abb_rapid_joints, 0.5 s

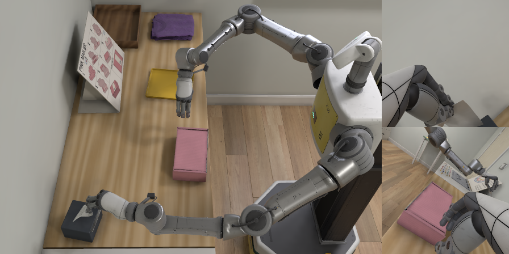R joints 65 66 -64 104 116 -51 -44, 627 -192 904, 2 14 -99, 12 98 14, 30, tips 15 27 135, 25 74 135, 6 74 135, -11 74 132. L joints 56 35 -39 40 -26 9 83, 960 294 963, 71 -21 -67, -64 19 -74, 0, tips 17 -42 134, 24 -52 135, 6 -56 134, -11 -49 130. Torso joints 659. Base. Camera 687 1075 2292, -4 -65 -76, -100 3 3
T_ROB_R: MoveAbsJ [65.3,66.3,-63.5,103.6,116.2,-50.9,-43.8], vmax, fine, tool0;
T_ROB_R: g_MoveTo 30.2;
T_ROB_R: Set_thumb [14.7,27.4,134.6];
T_ROB_R: Set_index [24.7,73.8,135.4];
T_ROB_R: Set_middle [6.3,73.8,135.2];
T_ROB_R: Set_ring [-11.0,74.4,131.6];
T_ROB_L: MoveAbsJ [56.2,35.0,-39.2,40.3,-25.7,9.0,83.1], vmax, fine, tool0;
T_ROB_L: g_MoveTo 0.0;
T_ROB_L: Set_thumb [17.2,-41.9,133.7];
T_ROB_L: Set_index [24.3,-52.3,135.0];
T_ROB_L: Set_middle [6.1,-55.9,134.1];
T_ROB_L: Set_ring [-11.2,-49.1,130.5];
Set_torso [659.0];
Set_base [0.0,0.0,0.0];

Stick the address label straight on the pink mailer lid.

T_ROB_R: MoveAbsJ [65.4,66.3,-63.5,103.6,116.3,-51.0,-43.8], vmax, fine, tool0;
T_ROB_R: g_MoveTo 29.7;
T_ROB_R: Set_thumb [14.6,27.0,134.0];
T_ROB_R: Set_middle [6.3,73.2,135.5];
T_ROB_L: MoveAbsJ [49.4,43.2,-48.8,69.3,-30.6,-14.1,96.2], vmax, fine, tool0;
T_ROB_L: Set_thumb [16.7,-57.4,127.7];
T_ROB_L: Set_index [22.9,-45.5,131.7];
T_ROB_L: Set_middle [5.9,-51.8,132.2];
T_ROB_L: Set_ring [-11.1,-48.7,129.8];
Set_torso [658.0];
